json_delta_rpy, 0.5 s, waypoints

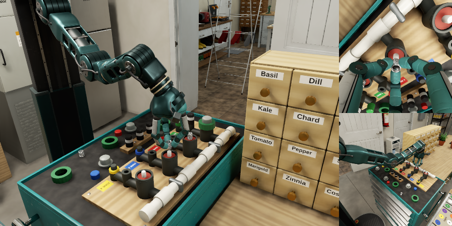R 692 64 103, -1 0 -100, -81 -59 1, 12, tips 0 -14 152, 13 8 152, -12 7 152. Base. Camera 1226 -330 504, -73 54 -42, 61 79 -4

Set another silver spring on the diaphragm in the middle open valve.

{"arm": {"position": {"x": 0.0, "y": 0.0, "z": -8.0}, "rotation": {"roll": -0.9, "pitch": -0.5, "yaw": 0.0}, "grip": 0.00, "thumb": {"thumb_x": 0.0, "thumb_y": 12.0, "thumb_z": -6.0}, "index": {"index_x": -15.1, "index_y": -8.1, "index_z": -8.2}, "middle": {"middle_x": 15.8, "middle_y": -9.3, "middle_z": -9.9}}}
